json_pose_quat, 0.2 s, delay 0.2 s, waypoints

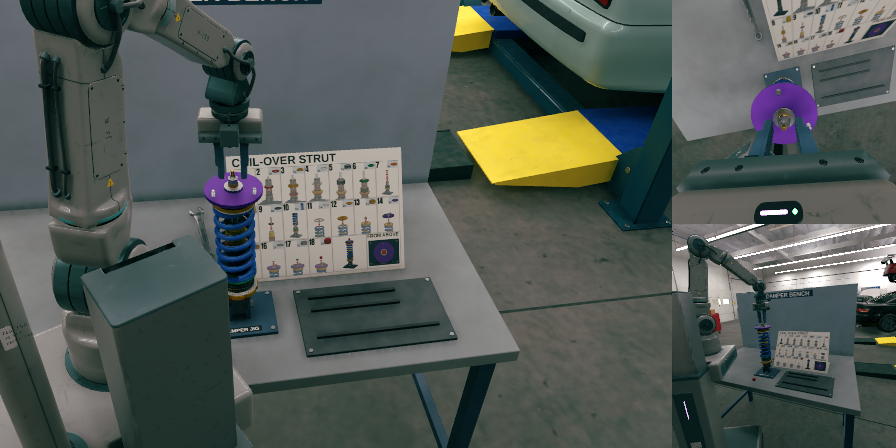R 231 -311 391, 0 0 -100, -55 -83 0, 31. Base. Camera -647 177 1053, 60 -51 -62, -61 -79 6
{"arm": {"position": [0.231, -0.311, 0.391], "rotation": [0.001, -0.958, 0.288, 0.002], "gripper": 0.031}, "base": [0.000, 0.000, 0.000]}

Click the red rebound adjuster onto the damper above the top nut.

{"arm": {"position": [0.182, -0.324, 0.421], "rotation": [-0.003, -0.983, 0.180, -0.029]}, "base": [0.000, 0.000, 0.001]}
